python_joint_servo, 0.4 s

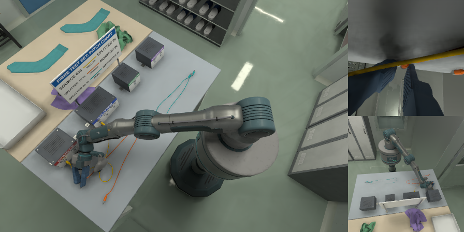R joints -29 101 29 -109 -67 68, 565 546 22, -33 81 -49, -94 -28 18, 17. Torso joints 397. Base. Camera 202 390 1082, 13 -37 -92, -86 -50 8
arm.servo_j([-0.511, 1.765, 0.502, -1.911, -1.164, 1.185])
arm.gripper.move(0.017)
torso.move(0.397)
base.move(0.000, 0.000, 0.000)

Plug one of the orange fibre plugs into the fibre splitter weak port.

arm.servo_j([-0.511, 1.793, 0.462, -1.913, -1.166, 1.198])
